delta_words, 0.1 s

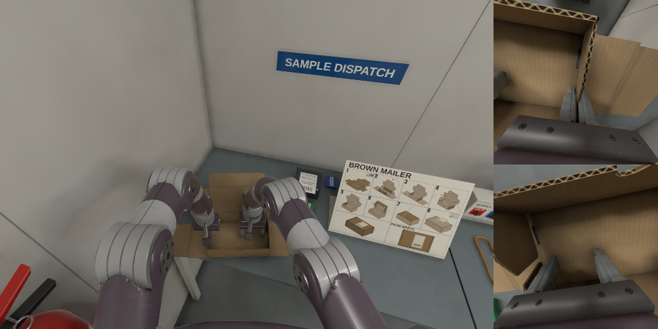R 20 859 496, 0 100 0, -100 0 -2, 65. L -147 852 499, 1 99 15, -100 1 1, 8. Base. Camera 873, 0 69 72, 100 0 0

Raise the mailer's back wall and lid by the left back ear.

R right 2 down 14 near 2 cw 1 open 1 L down 12 away 3 tipnear 1 close 2 B500500500
